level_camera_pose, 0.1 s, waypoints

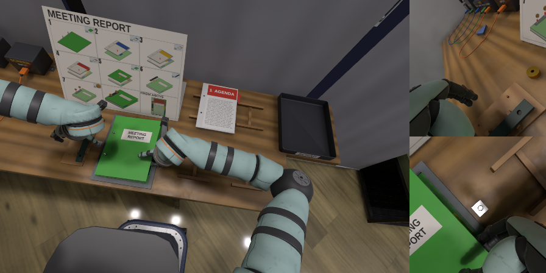R -115 624 203, -85 52 11, 52 85 -7, 27, tips 13 20 104, 18 59 105, 4 59 105. L -326 617 254, 1 100 0, 100 -1 -9, 81, tips 13 10 103, 18 -89 104, 3 -90 105. Base. Camera 679, 11 90 42, 99 -12 0
R471656301415552511552585493027t500500500i500500500m500500500 L418654313501600500600499491081t500500500i500500500m500500500 B500500500

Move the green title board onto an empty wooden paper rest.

R473655307406532513531595496026t500501500 L418654313500600500600500490081 B500499500
